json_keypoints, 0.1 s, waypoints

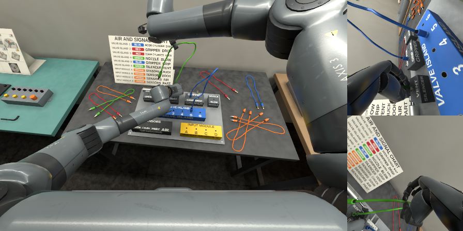R 719 -13 364, 1 -35 -94, 100 -1 1, 0, tips 16 36 107, 24 53 108, 6 45 64, -14 43 56. L 682 -5 82, 57 16 -81, -38 92 -8, 6, tips 15 -35 124, 24 -57 124, 6 -58 124, -15 -75 122. Base. Head 0 57. Camera 119 -1 715, 54 0 -84, 0 -100 0
{"right": {"points": [717.6, 28.5, 476.3, 708.6, -13.0, 363.6, 728.6, -13.2, 363.9], "thumb": [16.5, 36.3, 107.2], "index": [24.5, 53.2, 108.4], "middle": [5.6, 45.1, 63.5], "ring": [-13.6, 43.1, 56.2]}, "left": {"points": [614.2, -24.2, 179.3, 677.3, 6.9, 81.2, 687.2, -17.2, 83.4], "thumb": [14.7, -34.9, 123.5], "index": [24.4, -56.9, 123.7], "middle": [5.6, -58.2, 123.7], "ring": [-15.1, -75.0, 121.6]}, "base": [0.0, 0.0, 0.000], "head": [-0.001, 0.999]}

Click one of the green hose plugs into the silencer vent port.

{"right": {"points": [719.3, 28.5, 476.6, 710.1, -12.9, 363.9, 730.1, -13.0, 364.1], "thumb": [18.3, 42.2, 104.4], "index": [24.5, 47.4, 105.0], "middle": [5.6, 45.1, 63.4], "ring": [-13.4, 42.6, 56.4]}, "left": {"points": [610.3, -10.8, 169.3, 676.7, 8.1, 70.7, 683.8, -10.3, 74.0], "thumb": [19.3, -57.1, 115.5], "index": [23.5, -46.5, 120.3], "middle": [5.6, -45.8, 117.4], "ring": [-15.1, -75.1, 121.7]}, "base": [-0.2, 0.0, 0.000]}
